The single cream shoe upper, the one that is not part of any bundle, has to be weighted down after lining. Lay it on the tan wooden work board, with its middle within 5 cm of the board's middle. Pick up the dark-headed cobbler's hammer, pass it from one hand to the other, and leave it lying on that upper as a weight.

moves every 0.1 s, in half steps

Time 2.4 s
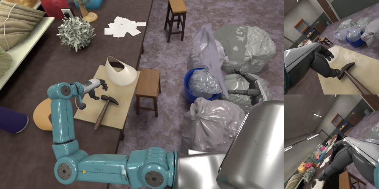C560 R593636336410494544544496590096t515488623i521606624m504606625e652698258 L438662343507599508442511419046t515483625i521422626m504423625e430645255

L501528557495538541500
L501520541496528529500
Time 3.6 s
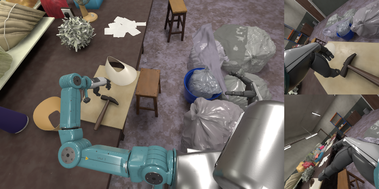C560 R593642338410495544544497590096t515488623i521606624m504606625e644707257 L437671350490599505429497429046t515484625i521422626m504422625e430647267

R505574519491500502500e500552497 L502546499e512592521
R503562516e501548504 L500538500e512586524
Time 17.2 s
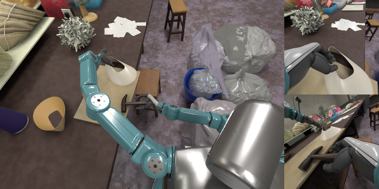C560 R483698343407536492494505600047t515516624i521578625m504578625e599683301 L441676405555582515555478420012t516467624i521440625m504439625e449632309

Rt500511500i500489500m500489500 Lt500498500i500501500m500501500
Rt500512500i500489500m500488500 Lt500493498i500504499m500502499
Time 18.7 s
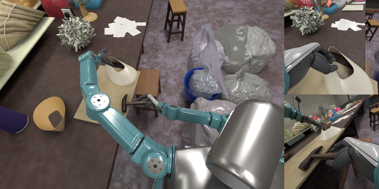C560 R483699343407537492494505600011t513533623i521561625m504557623e599683301 L441676405555582515555478420013t515467624i521439625m504439625e449632309

Rt504507498
Ri500493498
Rm500501501
R500492500t505507499e502492506 L507508502
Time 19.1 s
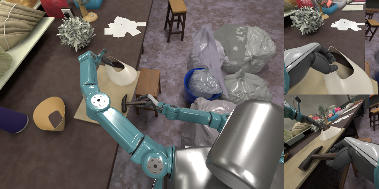C560 R483699343407537492494505600011t513533623i521561625m504557624e599683301 L441676405555582515555478420013t515467624i521439625m504439625e449632309

R500480500e503486510 L519524505
R500468500500500500500t505508498e503480513 L526536507
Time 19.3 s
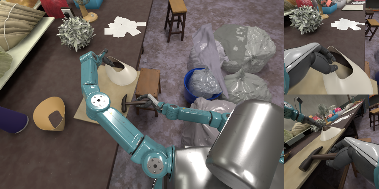C560 R483697343407537492494505600012t513532624i521561625m504558624e599681302 L442679406555582515555478420013t515467624i521439625m504439625e449632308

R502460499t506511497i500491497m500499499 L529536507500502500500
R506454500500500500500t506512497 L528534508
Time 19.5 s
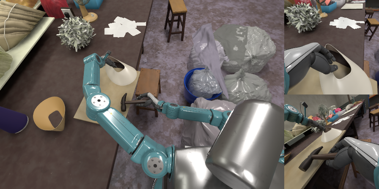C560 R483693343408538493494505600012t513532624i521561625m504558624e599679304 L445683407555582515555478419013t515467624i521439625m504439625e449633309

R507448502500500497500t506513496i499490496m500498499e510460521 L525532508
R505458503t506514496i499489496e507458520 L522532505
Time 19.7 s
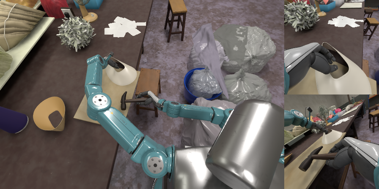C560 R484689343408539493494505600011t513533624i521561625m504557623e600675306 L448686408555582515554478419013t515467624i521439625m504439625e449634309

R503478500500498500500t506515495i499487495m500498499e503476510 L521530503
Re503496503 L517524504
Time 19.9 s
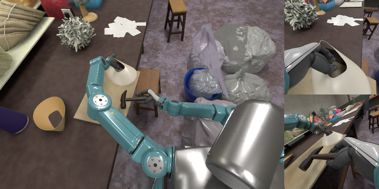C560 R485686344409540492494505600010t513533624i520561625m504556623e601672307 L450689408555582515554478419013t515467624i521439625m504439625e449635310

L508512504
hold
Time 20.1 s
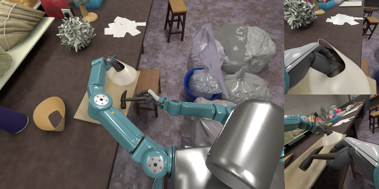C560 R485686344409540492494505600010t513533624i520561625m504555623e601672307 L451691408555582515554478419013t515467624i521439625m504439625e450635310

R500496500t507515495
hold
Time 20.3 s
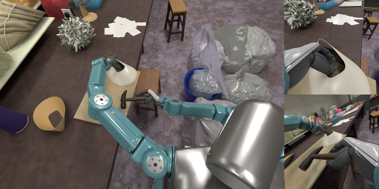C560 R485686344409540492494505600009t513533624i520561625m504555623e601671307 L451691408555582515554478419013t515467624i521439625m504439625e450635310

hold
hold
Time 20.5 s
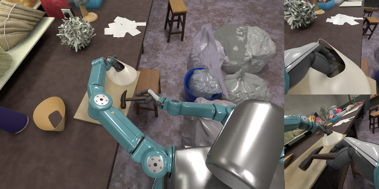C560 R485686344409540492494505600009t513533624i520561625m504555623e601671307 L451691408555582515554478419013t515467624i521439625m504439625e450635310

L497498484503500500500
L490498467
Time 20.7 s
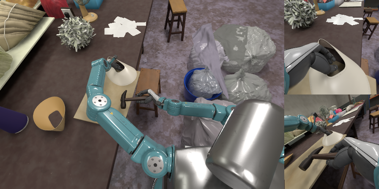C560 R485686344409540492493505600009t513533624i520561625m504555623e601671307 L451691406555582516555479419014t515467624i521439625m504438625e448635309

L485498445
L485500432
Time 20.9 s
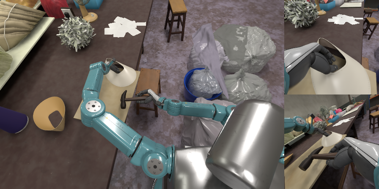C560 R485686344409540492493505600009t513533624i520561625m504555623e601671307 L449691400555582516555479419014t515467624i521439625m504438625e444634303

L482500423499500498500m500501500
Rt507514495 L483500420
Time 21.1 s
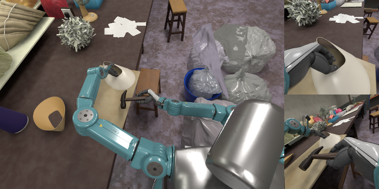C560 R485686344409540492493505600009t513533624i520561625m504555623e601671307 L447690392555582516555479419013t515467624i521439625m504439625e439636294

L483502420
L484502422
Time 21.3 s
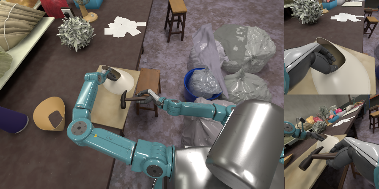C560 R485686344409540492493505600010t514533623i520561625m504555623e601671307 L446691384555582516555479419013t515468624i521439625m504439625e434641285

L485502424
L484502422e490594432
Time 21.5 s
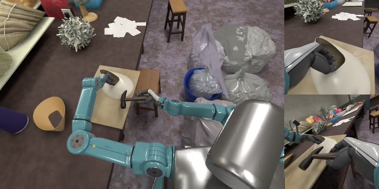C560 R485686344409540492493505600010t514533623i520561625m504555623e601671307 L444691376555582517555479419013t515468624i521439625m504439625e432651277

Rt506516495i500486495 L481500422e498580436
L480500423
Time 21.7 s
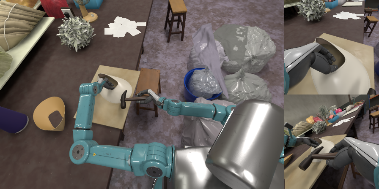C560 R485686344409540492493505600010t514533623i520561625m504555623e601672307 L442691368555582517555479419013t515468624i521439625m504439625e431661270

L483500436
L487500451m499499500
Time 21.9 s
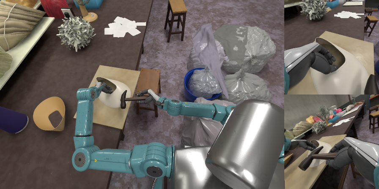C560 R485686344409540492493505600010t514533623i521561625m504555623e601672307 L441691362555582517555479419013t515468624i521439625m504439625e432667264

L492500472
Rt506515495
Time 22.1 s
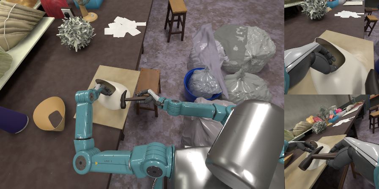C560 R484686344409540492493505600010t514533623i521561625m504555623e601672307 L440691359555582516555479419014t515468624i521439625m503439625e433669262

hold
hold
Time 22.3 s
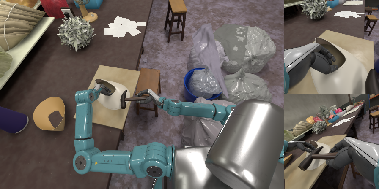C560 R484686344409540492494505600010t514533623i521561625m504555623e601672307 L440691359555582516555479419014t515468624i521439625m503438625e433669262

L497474505t500506500i500494500m500493500
Rt507514496 L493448511t500512500i500488500m501486500
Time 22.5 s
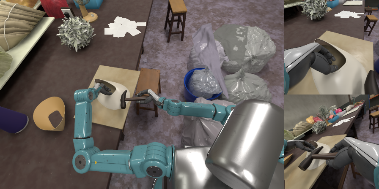C560 R484686344409540492494505600010t514533623i521561625m504555623e601672307 L439687360555582516555479419020t515470624i521436625m503435625e433668263

L495428509503508503500t500516500i500484500m501482500
L498424504504516507500t500518500i500482500m501483500
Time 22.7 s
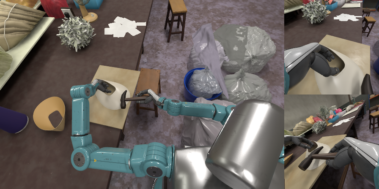C560 R484686344409540492494505600010t514533624i521561625m504555623e601672307 L439680361555582515552480417041t515480624i521425625m504423625e432665266

L507428496505528512500t500517500i500483500m500485500
L517440489506540516500m500491500
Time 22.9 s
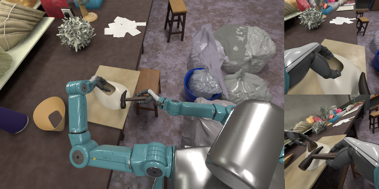C560 R485686344409540492494505600010t514533624i521561625m504555623e601672307 L440673360552585510543484411061t515491624i521415625m504414625e431662268

L524458485508546519500
L530476483508548519500
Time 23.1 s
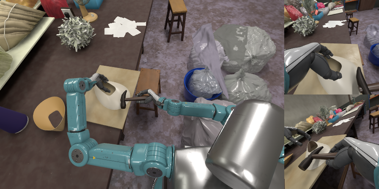C560 R485686344409540492494505600010t514533624i521561625m504555623e601672307 L442669358547588504528489405067t515494624i521412625m504412625e431660270

L534488479508548519500
Rt506513496i500487495m500501500 L536494478508548519500
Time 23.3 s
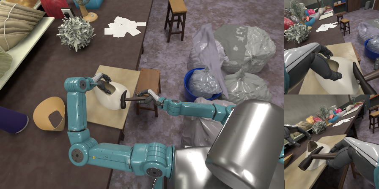C560 R485686344409540492494505600010t514533624i521561625m504555623e601672307 L446668356541591499512494401068t515495624i521411625m504412625e431659270

L536498478508548519500
L537500479508548519500
